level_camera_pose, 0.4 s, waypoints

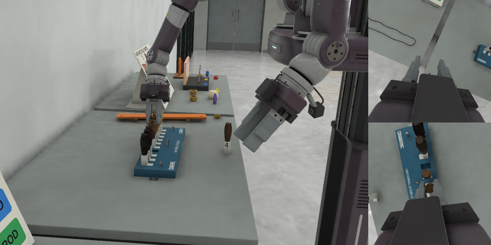R -92 371 1215, -3 88 -47, -100 1 8, 21. L 130 243 701, -61 78 -11, -18 -1 98, 46. Base. Camera 474, 1 29 96, 100 -3 0
R477593554497588453400501508021 L532561425439578489482499598046 B500500500

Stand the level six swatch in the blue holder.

R477594554496588453400500508036 L533561425439578489483500598046
